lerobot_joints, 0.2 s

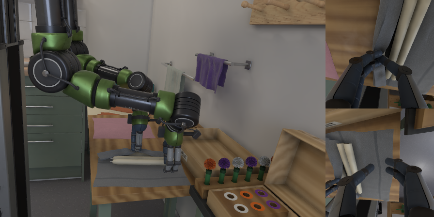R joints 15 -3 88 46 -98 76, 425 -216 60, 0 13 -99, 0 -99 -13, 24, tips 0 -21 146, 12 20 147, -12 20 147. L joints -41 -3 88 26 -66 123, 348 -56 42, 0 14 -99, -3 -99 -14, 0, tips 0 4 145, 12 -3 147, -12 -1 146. Torso joints 754. Camera 199 -919 455, 25 93 -28, 97 -23 10
{"right_j1.pos": 15.4, "right_j2.pos": -3.1, "right_j3.pos": 88.2, "right_j4.pos": 46.1, "right_j5.pos": -97.7, "right_j6.pos": 75.7, "right_grip.pos": 19, "right_thumb_x.pos": 0.0, "right_thumb_y.pos": -20.8, "right_thumb_z.pos": 145.6, "right_index_x.pos": 11.5, "right_index_y.pos": 20.3, "right_index_z.pos": 146.9, "right_middle_x.pos": -11.5, "right_middle_y.pos": 20.3, "right_middle_z.pos": 146.8, "left_j1.pos": -41.5, "left_j2.pos": -2.5, "left_j3.pos": 87.8, "left_j4.pos": 26.5, "left_j5.pos": -66.1, "left_j6.pos": 123.1, "left_grip.pos": 0, "left_thumb_x.pos": 0.0, "left_thumb_y.pos": 3.9, "left_thumb_z.pos": 145.1, "left_index_x.pos": 11.5, "left_index_y.pos": -3.0, "left_index_z.pos": 146.8, "left_middle_x.pos": -11.5, "left_middle_y.pos": -0.6, "left_middle_z.pos": 146.4, "t1.pos": 753.8}

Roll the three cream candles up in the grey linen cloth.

{"right_j1.pos": 15.4, "right_j2.pos": -3.1, "right_j3.pos": 88.2, "right_j4.pos": 46.1, "right_j5.pos": -97.8, "right_j6.pos": 75.7, "right_grip.pos": 19, "right_thumb_x.pos": 0.0, "right_thumb_y.pos": -20.7, "right_thumb_z.pos": 145.5, "right_index_x.pos": 11.5, "right_index_y.pos": 20.5, "right_index_z.pos": 146.8, "right_middle_x.pos": -11.5, "right_middle_y.pos": 20.3, "right_middle_z.pos": 146.9, "left_j1.pos": -41.7, "left_j2.pos": -2.5, "left_j3.pos": 88.9, "left_j4.pos": 26.2, "left_j5.pos": -67.0, "left_j6.pos": 123.8, "left_grip.pos": 0, "left_thumb_x.pos": 0.0, "left_thumb_y.pos": -14.0, "left_thumb_z.pos": 135.0, "left_index_x.pos": 11.5, "left_index_y.pos": 12.3, "left_index_z.pos": 139.2, "left_middle_x.pos": -11.5, "left_middle_y.pos": 12.6, "left_middle_z.pos": 139.3, "t1.pos": 753.8}
